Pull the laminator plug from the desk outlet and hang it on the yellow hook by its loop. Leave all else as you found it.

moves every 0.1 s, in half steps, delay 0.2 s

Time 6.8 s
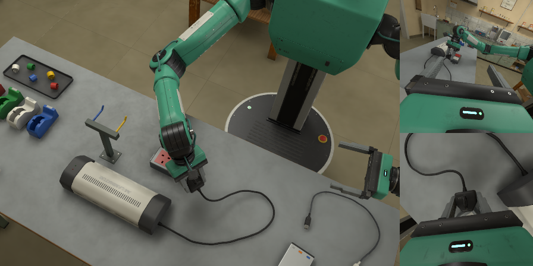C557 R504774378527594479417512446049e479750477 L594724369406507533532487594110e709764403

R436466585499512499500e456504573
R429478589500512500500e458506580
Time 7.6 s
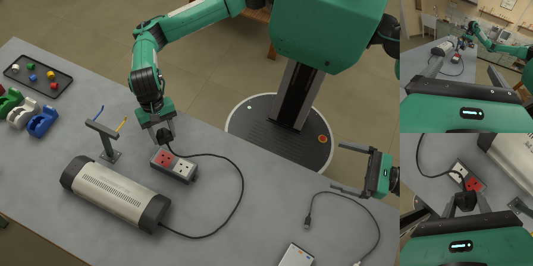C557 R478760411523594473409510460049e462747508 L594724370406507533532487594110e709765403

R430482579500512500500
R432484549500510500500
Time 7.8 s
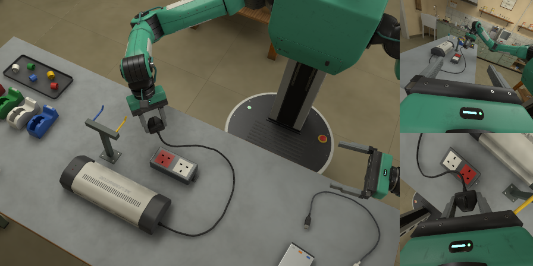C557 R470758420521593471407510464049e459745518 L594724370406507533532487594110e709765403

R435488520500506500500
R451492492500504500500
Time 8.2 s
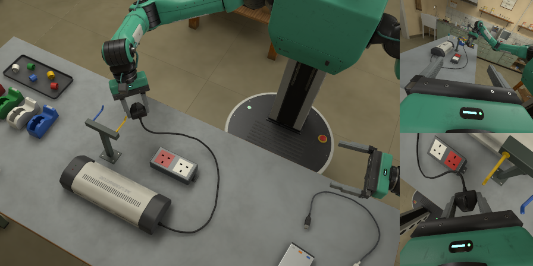C557 R456755429520593470405510469049e457741530 L594724370406507533532487594110e709765403

R492496488
hold
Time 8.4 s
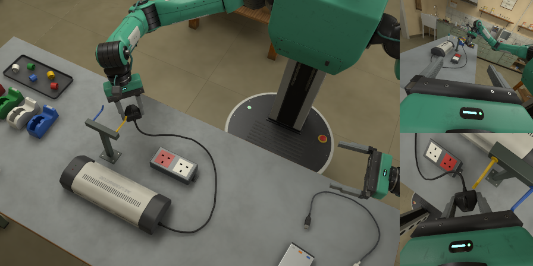C557 R454756426520593470405510470049e457741528 L593724369406507533532487594110e708765403

R500498500
hold
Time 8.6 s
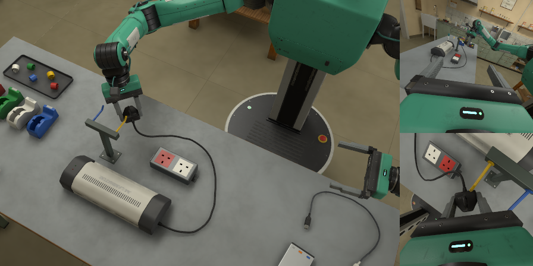C557 R453755425519593470405510470049e457741526 L593724370406507533532487594110e708765403

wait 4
R503498500
hold
hold
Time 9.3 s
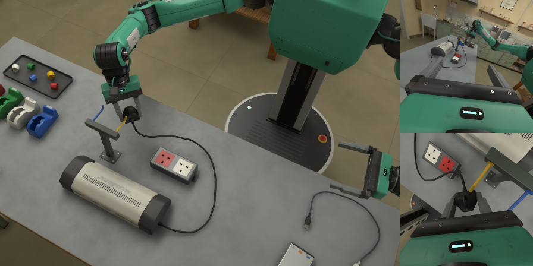C557 R453755425519593470405510470049e457741526 L594724370406507533532487594110e709765403

hold
R501496499
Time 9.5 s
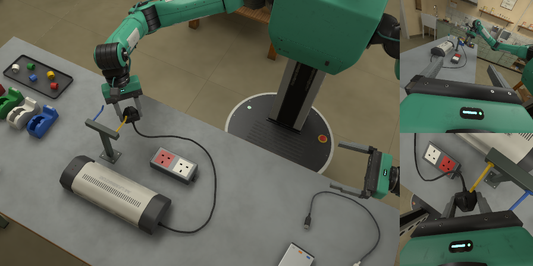C557 R453755425519593470405510470049e457741526 L594724370406507533532487594110e709765403

R501496493
R502498486
R502498480
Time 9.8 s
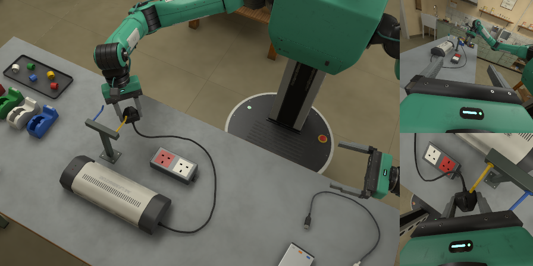C557 R453755425519593470405510470049e457741525 L594724370406507533532487594110e709765403

R497498479
R493498481
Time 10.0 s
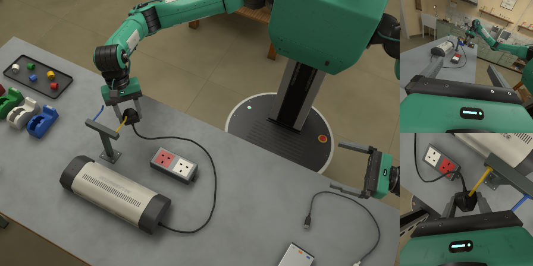C557 R453755423519593470405510470049e457741524 L594724370406507533532487594110e709765403

R491498484
R491498486
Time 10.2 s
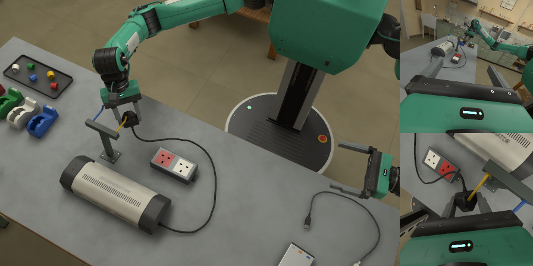C557 R452756420520593470405510470049e458741521 L594724370406507533532487594110e709765403

R492502488
R492506488
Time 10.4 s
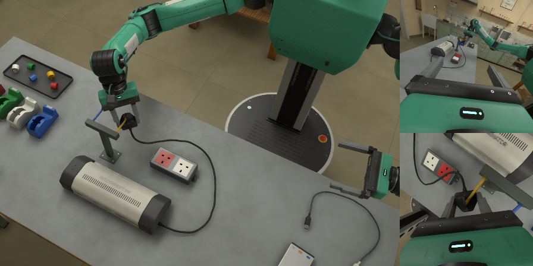C557 R451755418519593470405510470049e458741519 L594724370406507533532487594110e709765403

R492508488
R494510489
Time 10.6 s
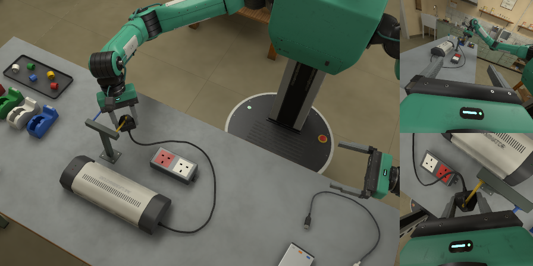C557 R450756417519593470405510470049e458741518 L594724370406507533532487594110e709765403

R497510492
R500506497
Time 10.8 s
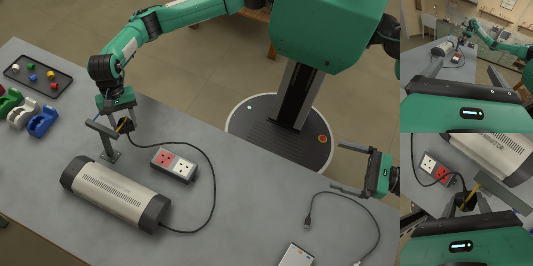C557 R449757416519593470405510470049e458741516 L594724370406507533532487594110e709765403

R500502500
hold
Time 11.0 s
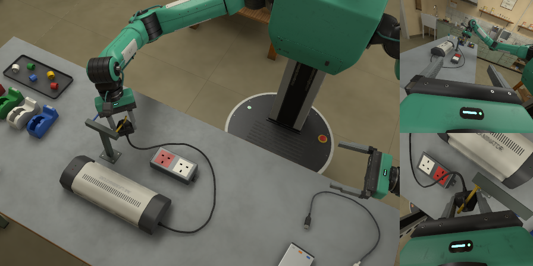C557 R449759415519593470405510470049e459741515 L594724370406507533532487594110e709765403

hold
hold
R503498503500500500517
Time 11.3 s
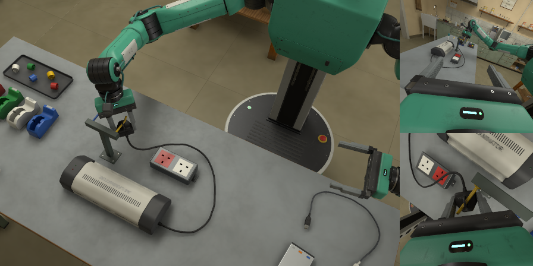C557 R449759415519593470405510470049e459741515 L594724370406507533532487594110e709765403

R504496504
R503490505
R499482507
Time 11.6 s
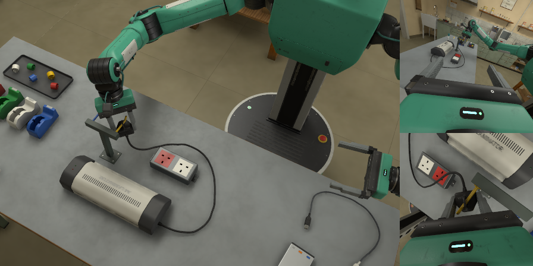C557 R449759415519593470405510470052e459741515 L594724370406507533532487594110e709765403

R495466512
R494454519500500500508
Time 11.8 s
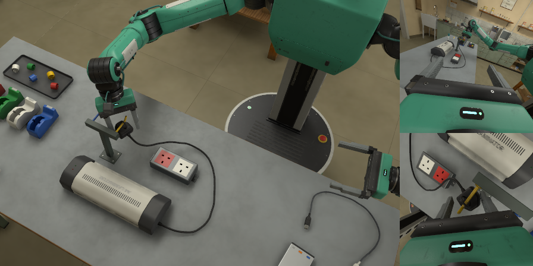C557 R449758415519593470405510470066e459741516 L594724370406507533532487594110e709765403

R494448524
R496448531500500500518
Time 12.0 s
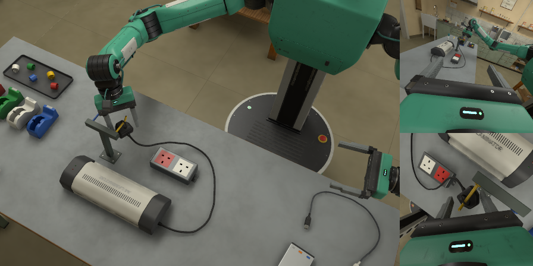C557 R448756416519593470405510470066e458740516 L594724370406507533532487594110e709765403

R500442543
R503436551500500500513e488468535
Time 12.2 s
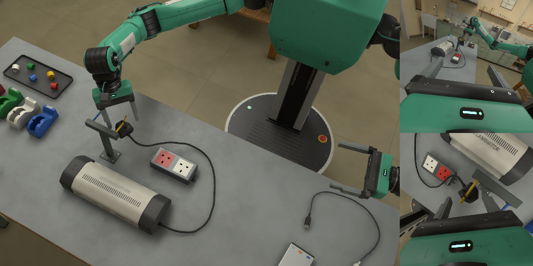C557 R448750418519593470405510470074e457738517 L594724370406507533532487594110e709765403

R506440551e487460539
R506448545500500500505e488458540
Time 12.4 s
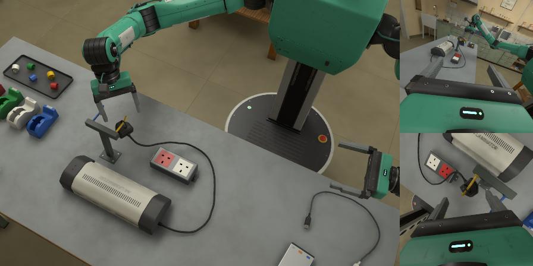C557 R447745422519593470405510470092e456736519 L594724370406507533532487594110e709765403

R506464532e492468530
R504478520e497484513
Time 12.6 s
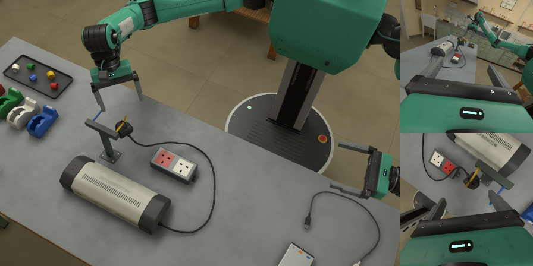C557 R448738427519593470405510470105e455731524 L594724370406507533532487594110e709764403

R504490511e500500503
R502496504e501504496
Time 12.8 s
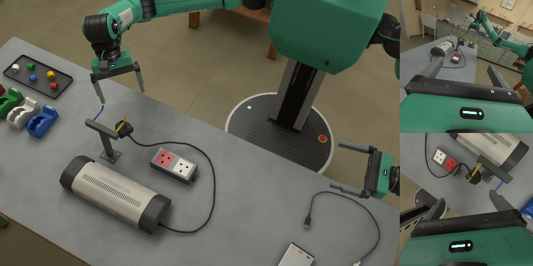C557 R448734431519593470405509470110e454727528 L594724370406507533532487594110e709765403

Re501504496
hold
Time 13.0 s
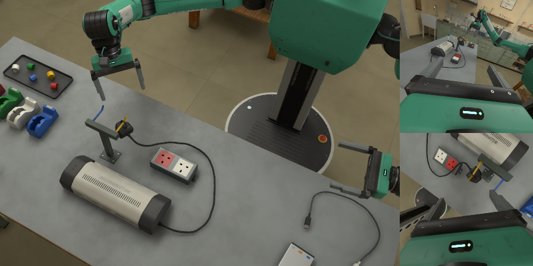C557 R449733432519593470405510470110e454727528 L594724370406507533532487594110e708764403

hold
hold
